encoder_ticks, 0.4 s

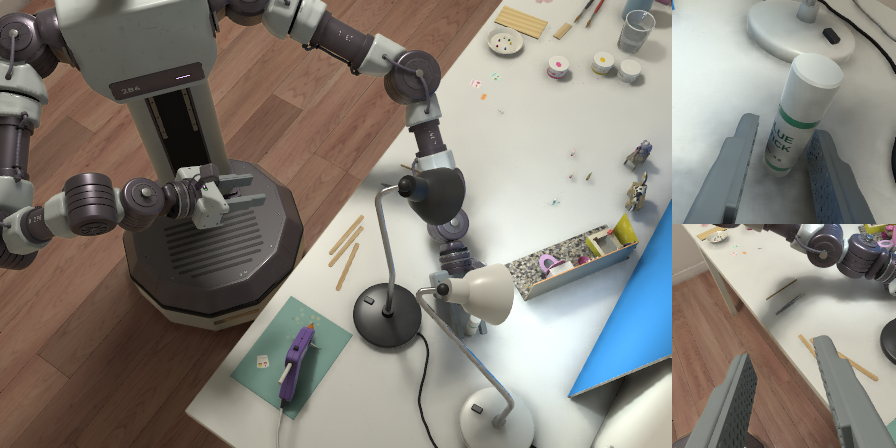R joints 69 23 -53 113 -63 9 -109, 420 123 254, -15 87 -47, 97 21 8, 42. L joints 57 54 -89 62 8 -3 -94, 734 454 15, 91 -9 -41, -10 -100 0, 36. Torso joints 639. Camera 1123 63 1364, -46 14 -88, 31 95 -1
2831,2305,1450,3331,1327,2146,809,42,2700,2668,1035,2754,2140,2019,978,36,639

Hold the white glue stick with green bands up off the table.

2831,2305,1450,3331,1327,2146,809,42,2700,2668,1035,2756,2139,2018,979,25,639
